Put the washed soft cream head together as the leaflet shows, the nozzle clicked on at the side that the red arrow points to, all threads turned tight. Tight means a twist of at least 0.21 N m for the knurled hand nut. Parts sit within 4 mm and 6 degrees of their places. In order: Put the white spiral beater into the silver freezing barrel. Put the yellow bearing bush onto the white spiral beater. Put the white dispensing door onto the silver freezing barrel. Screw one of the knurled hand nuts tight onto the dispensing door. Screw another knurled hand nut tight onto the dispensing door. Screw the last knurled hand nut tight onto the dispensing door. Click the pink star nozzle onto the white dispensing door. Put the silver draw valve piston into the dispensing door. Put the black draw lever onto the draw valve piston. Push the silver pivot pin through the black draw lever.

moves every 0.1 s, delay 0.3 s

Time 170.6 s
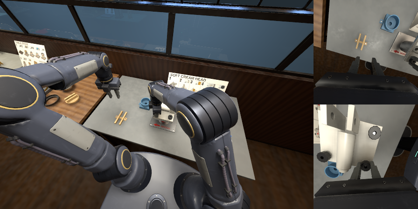C552 R500646340500600500493500400026e525547277 L437619352500600500600500495036e430536278

R501499499500536500509
R501499499500513500500
hold
hold
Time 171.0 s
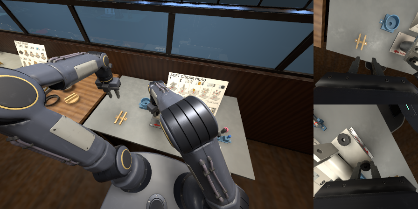C552 R500646340500600500423500437026e516549273 L437619352500600500600500495036e430536278

hold
R501500498500496500500
R501500498500476500500
R501500498500453500500
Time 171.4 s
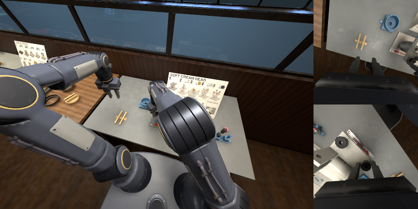C552 R500646340500600500420500440035e515550273 L437619352500600500600500495036e430536278

R501499499500442500500
R500499499500441500500
R500499499500439500500
R500499499500439500500
